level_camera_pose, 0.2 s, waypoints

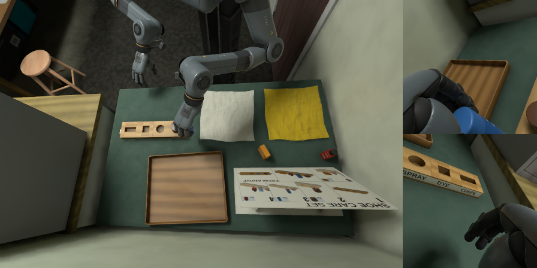R -348 749 556, 2 100 -2, -58 -1 -82, 64, tips 16 6 124, 27 87 125, 6 87 124, -16 87 121. L -133 665 262, 1 100 0, 55 -1 83, 30, tips 17 -23 123, 26 -70 125, 6 -68 124, -14 -63 121. Base. Camera 827, -11 94 32, 99 12 0
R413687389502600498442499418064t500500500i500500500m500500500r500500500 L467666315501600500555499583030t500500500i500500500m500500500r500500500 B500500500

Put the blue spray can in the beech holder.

R409688395502600497437499422064 L453666318501600501561499579015t503482496i499512497m500505499r499499500
